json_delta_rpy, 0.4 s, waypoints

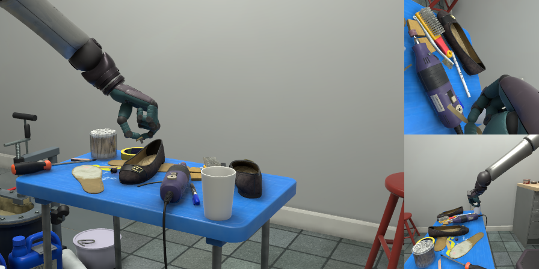R 492 342 135, 2 -34 -94, 100 0 2, 0, tips 18 36 106, 19 50 107, 7 44 64, -10 42 57, -22 41 52. Camera 286 -804 424, 28 93 -23, 96 -29 1

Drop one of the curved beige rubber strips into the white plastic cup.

{"arm": {"position": {"x": 51.7, "y": -68.6, "z": 12.9}, "rotation": {"roll": -21.1, "pitch": 0.7, "yaw": -0.4}, "thumb": {"thumb_x": 0.1, "thumb_y": 3.7, "thumb_z": -1.7}, "index": {"index_x": 0.7, "index_y": -4.0, "index_z": -2.5}, "middle": {"middle_x": 0.0, "middle_y": 0.1, "middle_z": 0.5}, "ring": {"ring_x": -0.5, "ring_y": -0.6, "ring_z": 0.2}, "little": {"little_x": 0.6, "little_y": -0.8, "little_z": 0.7}}}
